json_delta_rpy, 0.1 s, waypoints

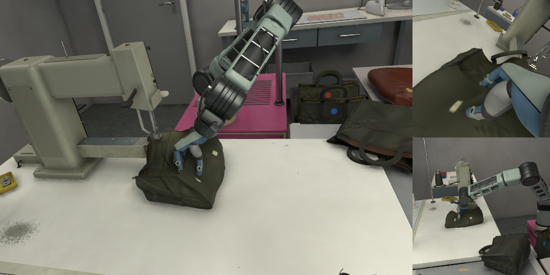R 913 -2 806, 24 -1 -97, -4 -100 0, 27, tips 13 12 105, 18 51 107, 3 52 106, -10 53 102, -23 53 92. Camera 1504 239 1265, -83 -25 -50, -21 97 -13

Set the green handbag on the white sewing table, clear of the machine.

{"arm": {"position": {"x": 0.0, "y": 0.4, "z": -0.7}, "rotation": {"roll": 0.0, "pitch": 0.0, "yaw": -0.1}, "grip": 0.11, "thumb": {"thumb_x": 0.0, "thumb_y": 2.6, "thumb_z": -0.1}, "index": {"index_x": 0.1, "index_y": -11.8, "index_z": -1.9}, "middle": {"middle_x": 0.0, "middle_y": -7.6, "middle_z": -0.8}, "ring": {"ring_x": 0.0, "ring_y": -5.0, "ring_z": 0.0}, "little": {"little_x": 0.0, "little_y": -6.2, "little_z": 0.1}}}
